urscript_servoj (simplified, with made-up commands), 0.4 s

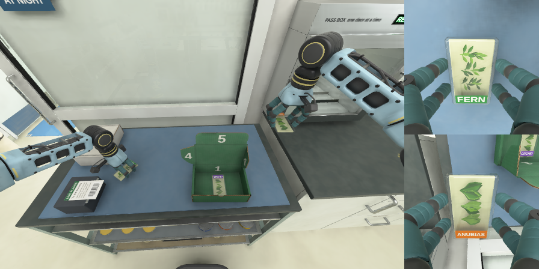R joints 89 49 -69 87 86 -108 -54, 530 -273 1196, 5 0 -100, -1 100 0, 54, tips 19 -35 131, 19 36 131, -19 35 131, -19 -36 131. L joints 76 61 -98 88 84 -66 -94, 500 349 937, 5 -3 -100, 53 85 0, 54, tips 18 35 131, 19 -35 131, -19 -35 131, -19 35 131. Torso joints 820. Base. Head 0 45. Camera 137 1 1523, 71 0 -71, 0 -100 0
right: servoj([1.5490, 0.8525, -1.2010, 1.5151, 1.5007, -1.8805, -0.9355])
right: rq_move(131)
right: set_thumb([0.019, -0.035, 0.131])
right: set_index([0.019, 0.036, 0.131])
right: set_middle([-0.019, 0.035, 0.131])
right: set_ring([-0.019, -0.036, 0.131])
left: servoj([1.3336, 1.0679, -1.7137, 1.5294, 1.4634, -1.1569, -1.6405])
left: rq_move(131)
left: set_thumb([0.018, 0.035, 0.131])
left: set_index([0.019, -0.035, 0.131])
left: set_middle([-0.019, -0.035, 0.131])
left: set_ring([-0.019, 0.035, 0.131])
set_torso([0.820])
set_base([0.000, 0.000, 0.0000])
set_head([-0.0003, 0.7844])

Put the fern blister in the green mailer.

right: servoj([1.5490, 0.8514, -1.2015, 1.5133, 1.4999, -1.8801, -0.9361])
right: rq_move(165)
right: set_thumb([0.019, -0.032, 0.130])
right: set_index([0.019, 0.029, 0.130])
right: set_middle([-0.019, 0.029, 0.130])
right: set_ring([-0.019, -0.029, 0.130])
left: servoj([1.4295, 1.0258, -1.7184, 1.8940, 1.3858, -1.2946, -1.0564])
left: rq_move(165)
left: set_thumb([0.018, 0.032, 0.131])
left: set_index([0.019, -0.030, 0.131])
left: set_middle([-0.019, -0.029, 0.130])
left: set_ring([-0.019, 0.029, 0.130])
set_base([0.000, 0.000, -0.0001])
set_head([0.0000, 0.7827])
